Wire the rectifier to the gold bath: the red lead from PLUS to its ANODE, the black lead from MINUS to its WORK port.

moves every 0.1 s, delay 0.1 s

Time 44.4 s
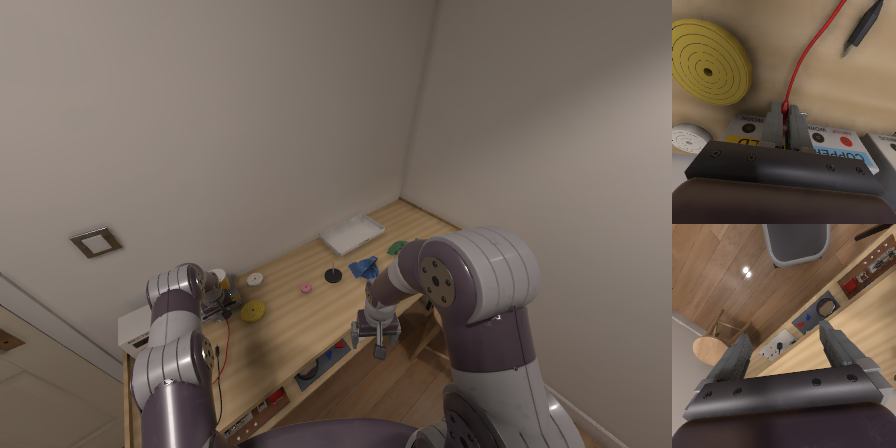C537 R532664326500600499400500492094e543548291 L395709371493599509421500438011e422601324

L497498504503500502500
L497497504506500504500
L497496504507500505500
L497495505507500506500
L496494507506500505500
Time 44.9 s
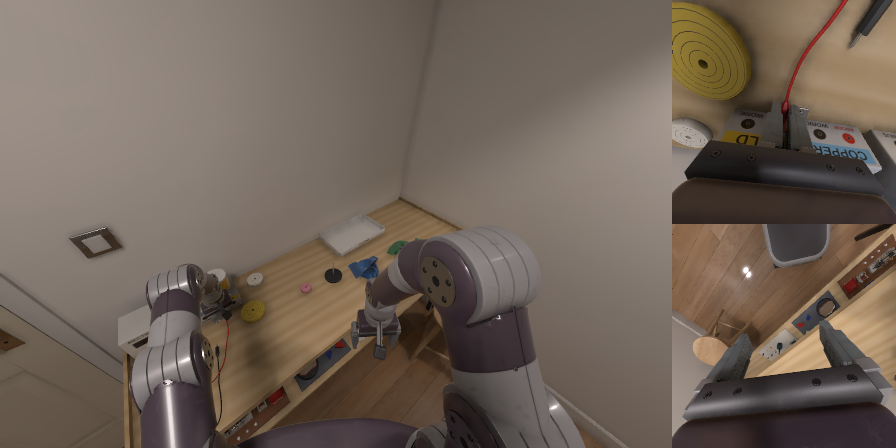C537 R532664326500600499400500492094e543548291 L393710373489598514422500438011e422601323

L494494510
L491494512
L490495514
L491496513504500502500
hold
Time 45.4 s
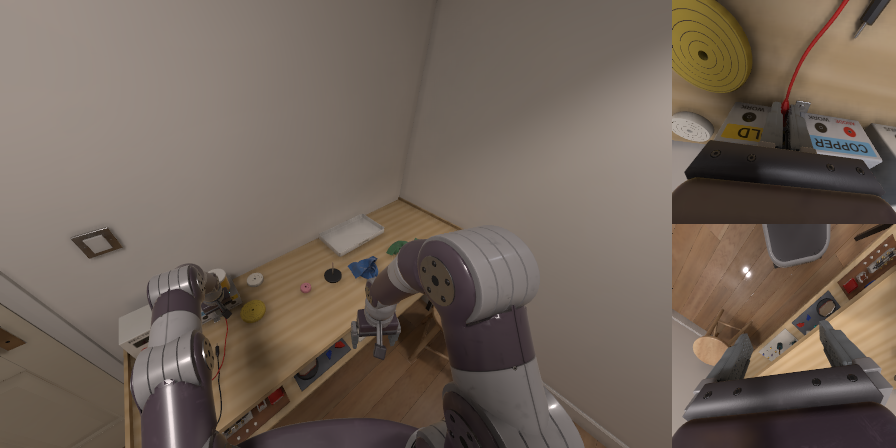C537 R531664327500600499400500492094e542548292 L391708376487598516422500438011e421602325

L498500504
L500500500
L502501498
L503501497
hold
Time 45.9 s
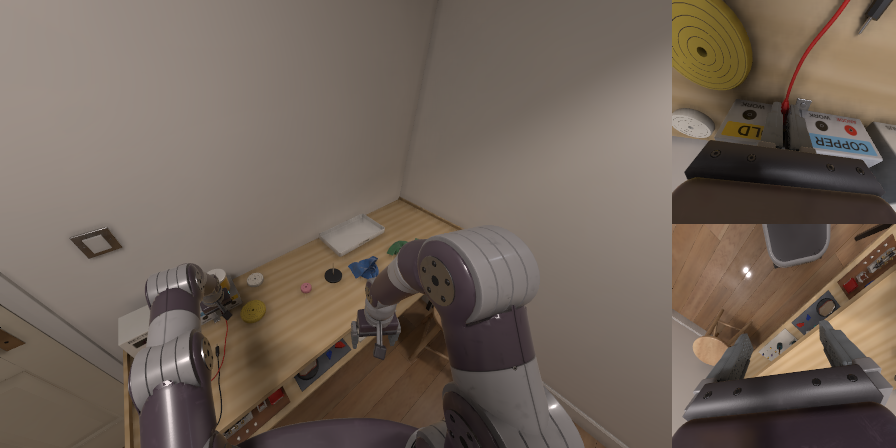C537 R532664326500600499400500492094e543548291 L392708375485597519422500438011e422600323

hold
L501498499500500500500
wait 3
L501499499500500500519
L502499498
L503501497
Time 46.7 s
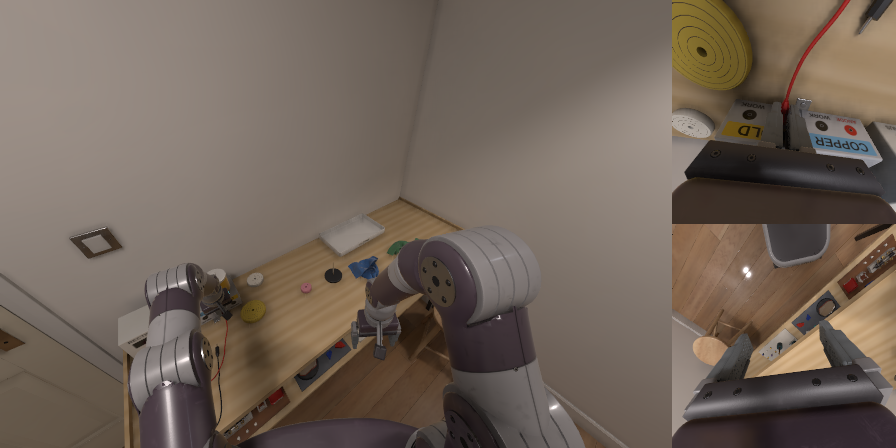C537 R532664326500600499400500492094e543548291 L392708375485597519422500438016e422600323

hold
hold
hold
L501498498
L502489494500500500503
L502478488
